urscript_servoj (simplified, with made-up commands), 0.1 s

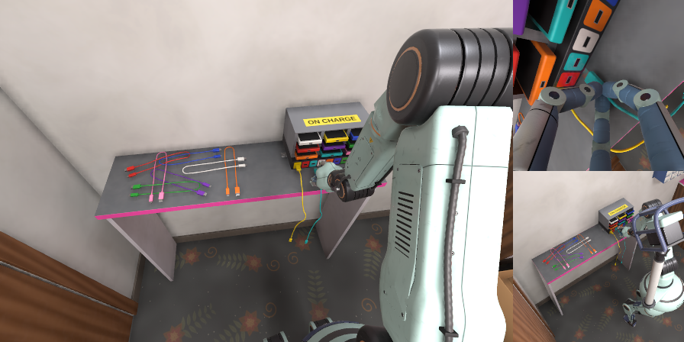R joints 21 32 130 162 36 9, 494 -162 883, 71 -11 -70, -69 11 -72, 0, tips 0 -3 144, 5 9 146, -6 9 146. Torso joints 278. Base. Head -15 50. Camera 46 190 1524, 62 -17 -77, -26 -97 0
servoj([0.3703, 0.5584, 2.2727, 2.8225, 0.6355, 0.1498])
rq_move(254)
set_thumb([0.000, -0.003, 0.144])
set_index([0.005, 0.009, 0.146])
set_middle([-0.006, 0.009, 0.146])
set_torso([0.278])
set_base([0.000, 0.000, 0.0000])
set_head([-0.2634, 0.8733])

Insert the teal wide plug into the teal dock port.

servoj([0.3612, 0.5694, 2.2572, 2.8504, 0.6395, 0.1251])
rq_move(251)
set_thumb([0.000, 0.010, 0.136])
set_index([-0.008, -0.004, 0.135])
set_middle([0.007, -0.006, 0.135])
